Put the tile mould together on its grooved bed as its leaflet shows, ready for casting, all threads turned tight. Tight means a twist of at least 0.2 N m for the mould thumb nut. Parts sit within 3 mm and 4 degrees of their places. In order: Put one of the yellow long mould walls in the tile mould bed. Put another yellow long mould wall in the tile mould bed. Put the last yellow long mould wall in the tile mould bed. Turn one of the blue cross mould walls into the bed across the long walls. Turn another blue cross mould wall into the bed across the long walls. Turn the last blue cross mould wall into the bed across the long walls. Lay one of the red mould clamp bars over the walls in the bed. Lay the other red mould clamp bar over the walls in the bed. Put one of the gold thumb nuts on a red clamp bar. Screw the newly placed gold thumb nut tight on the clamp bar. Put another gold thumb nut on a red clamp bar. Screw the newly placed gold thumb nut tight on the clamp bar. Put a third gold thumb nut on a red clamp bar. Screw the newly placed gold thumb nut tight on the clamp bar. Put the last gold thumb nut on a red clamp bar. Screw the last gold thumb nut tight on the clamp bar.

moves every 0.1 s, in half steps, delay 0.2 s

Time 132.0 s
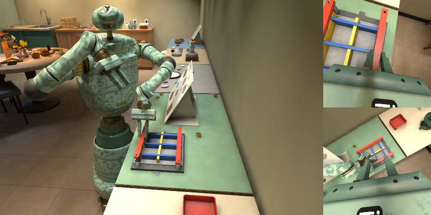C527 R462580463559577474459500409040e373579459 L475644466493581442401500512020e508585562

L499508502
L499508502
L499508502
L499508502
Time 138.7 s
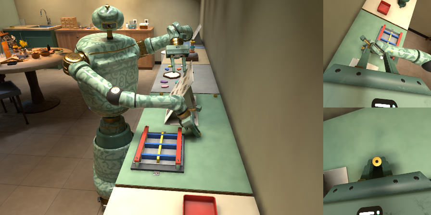C527 R545660491554584494490500400025e444604496 L520580510506577437400500491041e537550613

R462448471
R441446457
R426450445502500501500
R421460439
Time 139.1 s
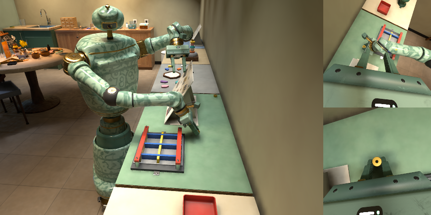C527 R542653488555584494490499401025e439602489 L520580510506577437400500491041e537550613

R418468436
R416476436
R415484433
R415490433
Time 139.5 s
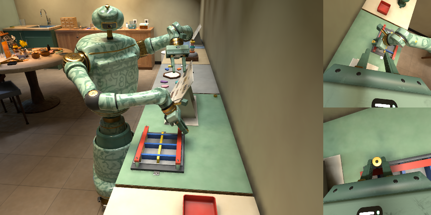C527 R525644475555584494490500401025e423599473 L520580510506577437400500491041e537550613

R413494431
R415494433
R415494433
R413496433
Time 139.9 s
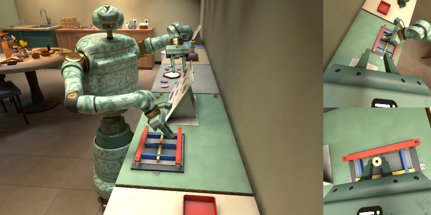C527 R506642460554584494490500401025e404598465 L520580510506577437400500491041e537550613

R415496433
R417494434
R422496437
R430502446
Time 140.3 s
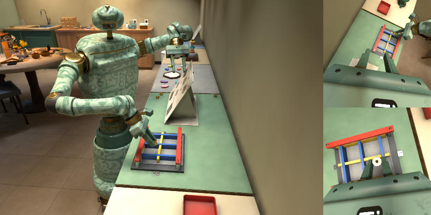C527 R487641445554584495490500401025e386596461 L520580510506577437400500491041e537550613

R452512464
R476518481
R492514492
hold
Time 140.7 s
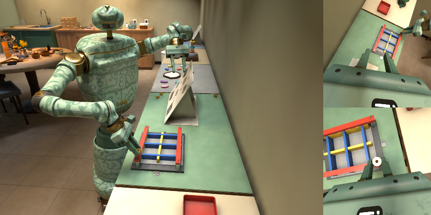C527 R473641433554584495490501401025e375594461 L520580510506577437400500491041e537550613

hold
hold
R499498502
hold
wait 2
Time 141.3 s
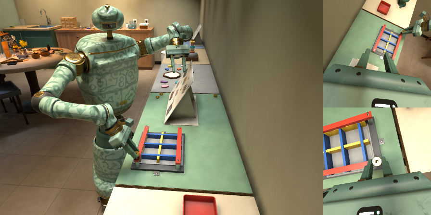C527 R472643432554584495490500401025e375595461 L520580510506577437400500491041e537550613

R499500502
R499504504498500501500
R499506504
R499508502
R498508499
R498508499
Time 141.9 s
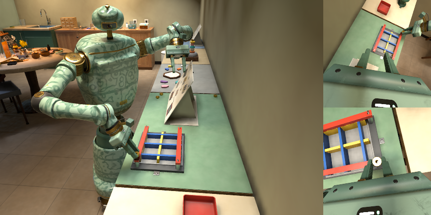C527 R472644433553584494490499401025e375595461 L520580510506577437400500491041e537550613

R499508502
R499508502
R499508502
hold
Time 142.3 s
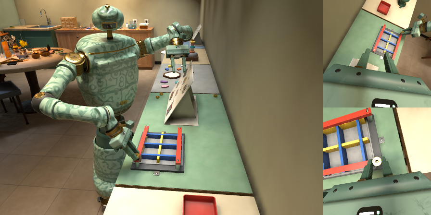C527 R472646433554584494490499401025e375596462 L520580510506577437400500491041e537550613

L500500500
hold
hold
R499504502
R499502502
R499500502
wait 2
R499494502
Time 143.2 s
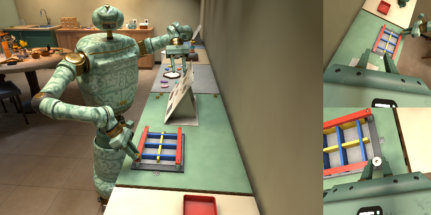C527 R472646433554584494489499401025e375596462 L520580510506577437400500491041e537550613

R499488502
R499482502
R499476502
hold
hold
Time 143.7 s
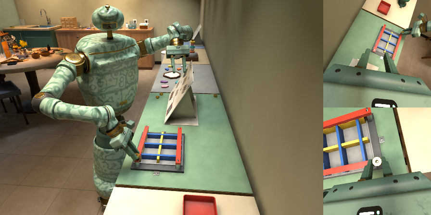C527 R472646433552585494490500401025e375596461 L520580509506577437400500491041e537550613

hold
hold
hold
hold
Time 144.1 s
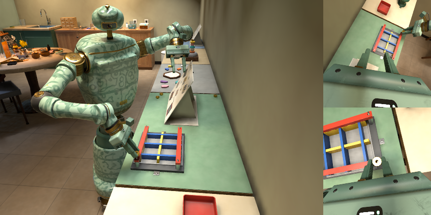C527 R472643433554584494490499401025e375595461 L520580510506577437400500491041e537550613

hold
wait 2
R498500501
R498504501
R499508502
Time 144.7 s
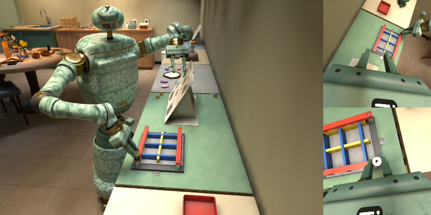C527 R472644433553584494490499401025e375595461 L520580510506577437400500491041e537550613

R500510500
R500508500
R499508502
R498508501
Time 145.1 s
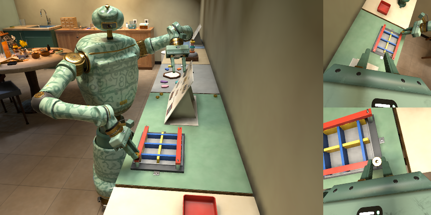C527 R472646433553584494490499401025e375595462 L520580510506577437400500491041e537550613

R498506501
R498508501
hold
hold
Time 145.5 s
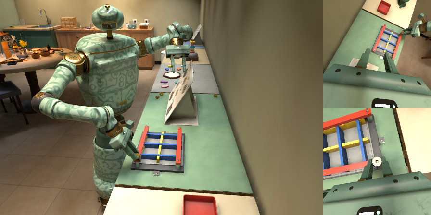C527 R472646433554584494490499401025e375596462 L520580510506577437400500491041e537550613

R498506501
R498502501
R498500501
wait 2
R498494501
R498486501
R498480501
R499476502
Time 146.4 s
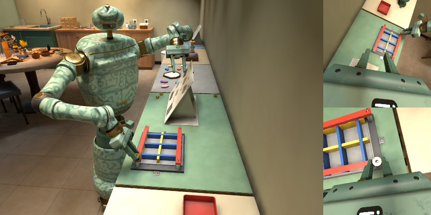C527 R472646433553584494490499401025e375596462 L520580510506577437400500491041e537550613

hold
R497486503
hold
hold
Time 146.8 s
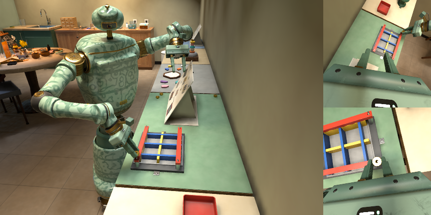C527 R472643433553584494490499401025e375595461 L519579510506577437400500491041e537550613

hold
hold
hold
hold
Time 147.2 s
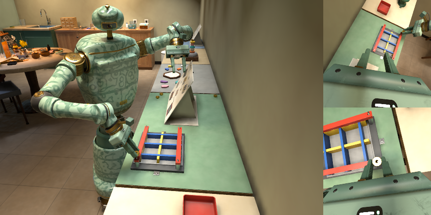C527 R472643433553584494490499401025e374595461 L520580510506577437400500491041e537550613

R500500500
R500502500
R499504502
R499508502
R500510500
R500510500
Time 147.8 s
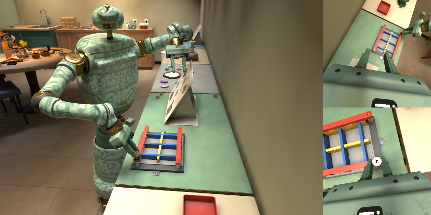C527 R472644433553584494490499401025e375595461 L520580510506577437400500491041e537550613

R500510500
R499512502
R499508502
hold
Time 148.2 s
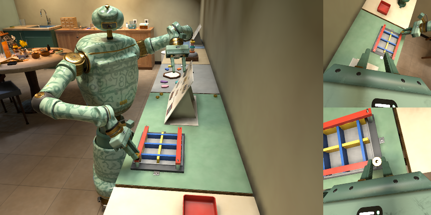C527 R472646433553584494490499401025e375596462 L520580510506577437400500491041e537550613

hold
hold
R500500500
hold
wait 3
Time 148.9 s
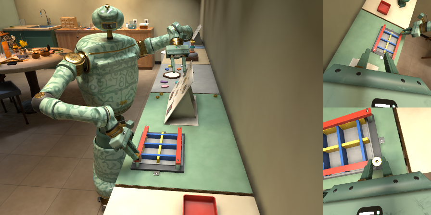C527 R472646433554584494490499401024e375596462 L520580510506577437400500491041e537550613

hold
R499498502
R499494502
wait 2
R501494502
R503496503
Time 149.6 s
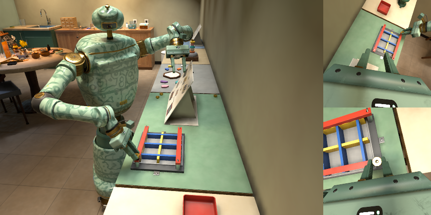C527 R472646433553584494490499401024e375596462 L520580510506577437400500491041e537550613

R503500505
hold
R500500506
R498500506502500501500
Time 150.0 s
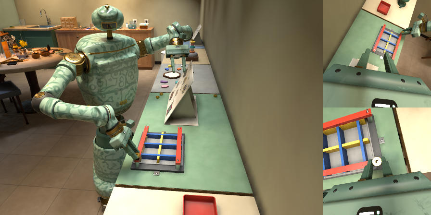C527 R472646433553584493489499401024e375596462 L520580510506577437400500491041e537550613

hold
R497500503
hold
R499500502
R500500500
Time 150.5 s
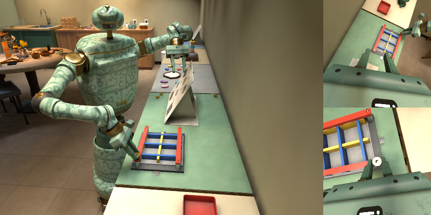C527 R472646433553584494489499401024e375596462 L520580510506577437400500491041e537550613

R502500501
hold
R501498502
hold
R499498504
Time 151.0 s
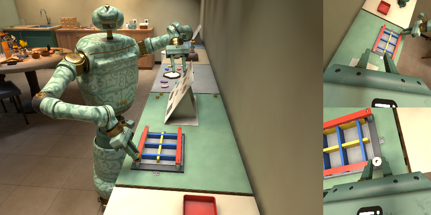C527 R472646433553585494489500401024e375596462 L520580510506577437400500491041e537550613

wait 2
R501500504
R501504504
R501508504
R501510504
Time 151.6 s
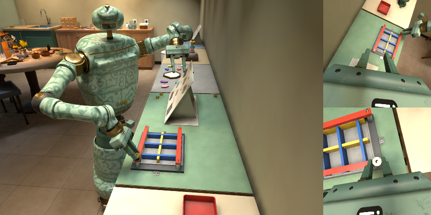C527 R472646433553585494489499401024e375596462 L520580510506577437400500491041e537550613

R501512504
hold
R501500502
hold
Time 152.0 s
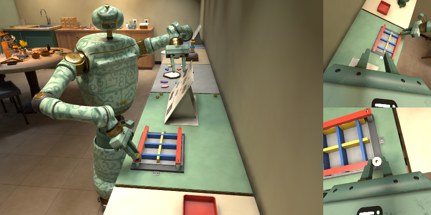C527 R472646433554584493489499401024e375596462 L519580510506577437400500491041e537550613

R501500502500500500500
hold
hold
hold
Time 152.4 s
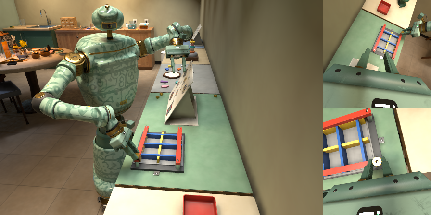C527 R472646433553584493489499401024e375596462 L520580510506577437400500491041e537550613

R501498504
R501494504500498500500
hold
R501494504
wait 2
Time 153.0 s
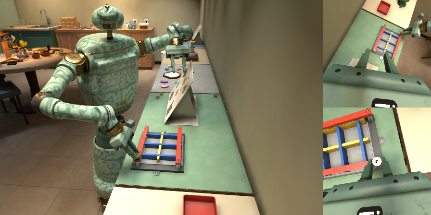C527 R472646433553585493490499401024e375596461 L520580510506577437400500491041e537550613

R501498504
R501492504
R501484504
R499482504
R498490501
hold
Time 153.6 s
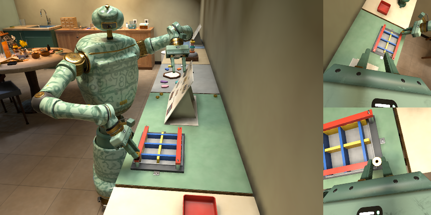C527 R472644433553584494490499401024e375595461 L520580510506577437400500491041e537550613

hold
hold
hold
hold
hold
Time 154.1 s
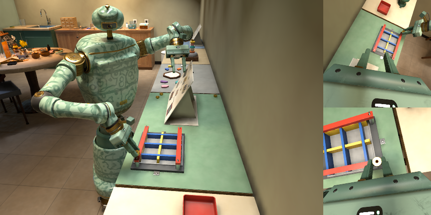C527 R472643433553584494490499401024e375595461 L520580510506577437400500491041e537550613

R499500498
R497502495
R497506495
R499508498
R498508501
R498510501
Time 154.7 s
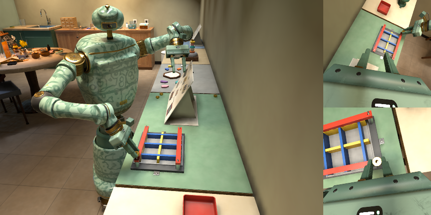C527 R472644433553584494490499401024e375595461 L520580510506577437400500491041e537550613

R500510500
R500510500
R498508499
hold
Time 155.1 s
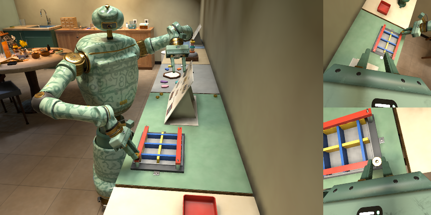C527 R472646433553584494490499401025e375596462 L520580510506577437400500491041e537550613

hold
hold
R498502499
R498500499
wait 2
R498492499
R498486499
R498480499
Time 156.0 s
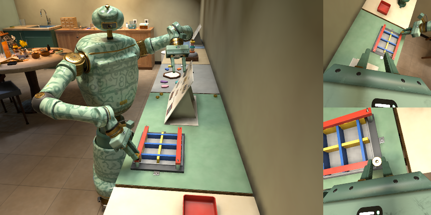C527 R472646433553584494490499401024e375596462 L520580510506577437400500491041e537550613

R498476499
R498474499
hold
hold
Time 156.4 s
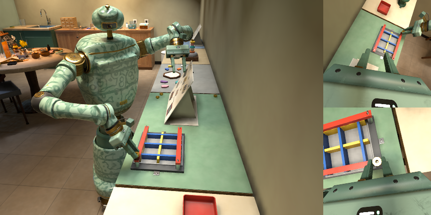C527 R472643432553585494490499401024e375595461 L520579510506577437400500491041e537550613

hold
hold
hold
hold
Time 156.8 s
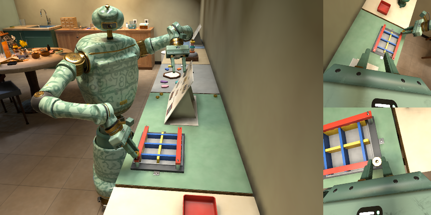C527 R472643432553584494490499401024e375595461 L520580510506577437400500491041e537550613

hold
R501500502
R503504503501500498500
R501508502
R500508500
R498508499
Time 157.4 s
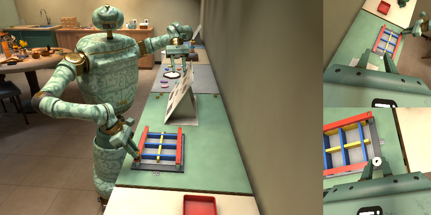C527 R472644433554584494490499401024e375595461 L520580510506577437400500491041e537550613

R499510502
R499510502
R500512500
R502508501
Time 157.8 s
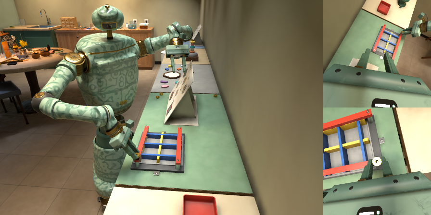C527 R472646433554584494490499401025e375596462 L520580510506577437400500491041e537550613

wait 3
R502504501
R502502501
hold
hold
